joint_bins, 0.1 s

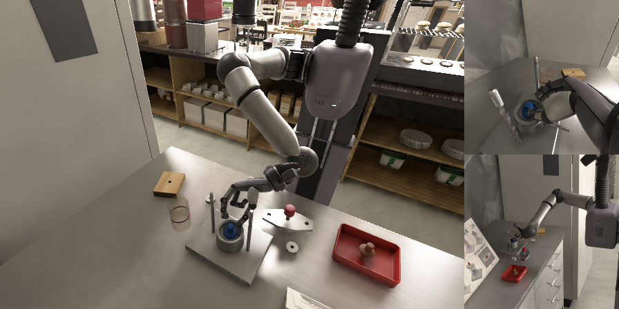R joints 100 18 58 96 48 95 13, 587 -88 83, 77 -1 -64, -1 -100 0, 25, tips 13 20 105, 20 58 106, 5 58 106, -8 34 55. Torso joints 781. Base. Camera 888 68 510, -71 -38 -59, -48 87 2

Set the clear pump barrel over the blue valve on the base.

133 135 126 139 127 126 120 82 128 128 128 128 128 128 128 128 128 128 128 128 128 128 128 128
